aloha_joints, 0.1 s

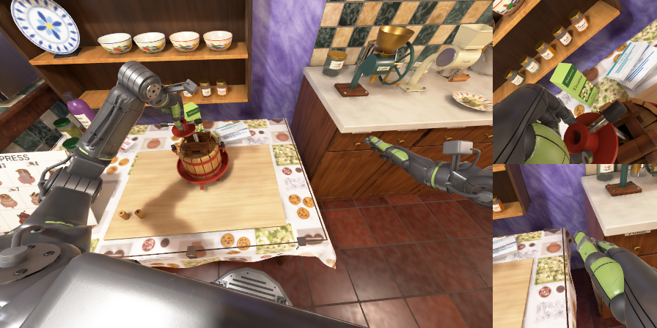R joints 67 83 -76 120 -99 30 -121, 460 -240 285, 7 67 -74, 99 -10 1, 28, tips 55 104 74, 26 141 100, 5 154 102, -18 145 97, -40 123 85. L joints 44 48 -21 107 39 -98 40, 524 345 293, 0 -1 -100, -96 -29 0, 17, tips 16 -25 124, 15 -68 125, 7 -45 63, -10 -43 56, -22 -42 51. Torso joints 446. Base. Camera 97 17 674, 61 14 -78, 22 -98 0
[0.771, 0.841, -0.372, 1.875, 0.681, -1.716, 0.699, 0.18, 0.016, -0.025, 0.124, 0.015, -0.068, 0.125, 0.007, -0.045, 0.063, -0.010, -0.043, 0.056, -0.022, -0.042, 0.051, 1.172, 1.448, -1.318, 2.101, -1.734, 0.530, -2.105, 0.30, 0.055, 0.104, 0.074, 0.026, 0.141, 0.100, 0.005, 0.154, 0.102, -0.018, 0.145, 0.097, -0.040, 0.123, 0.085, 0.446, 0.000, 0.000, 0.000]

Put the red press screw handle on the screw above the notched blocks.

[0.808, 0.766, -0.433, 1.838, 0.617, -1.713, 0.723, 0.02, 0.017, -0.049, 0.116, 0.019, -0.045, 0.117, 0.007, -0.045, 0.063, -0.011, -0.044, 0.055, -0.022, -0.042, 0.051, 1.172, 1.451, -1.318, 2.104, -1.735, 0.529, -2.103, 0.30, 0.055, 0.104, 0.074, 0.026, 0.144, 0.096, 0.005, 0.154, 0.102, -0.018, 0.144, 0.098, -0.040, 0.123, 0.085, 0.446, 0.000, 0.000, 0.000]
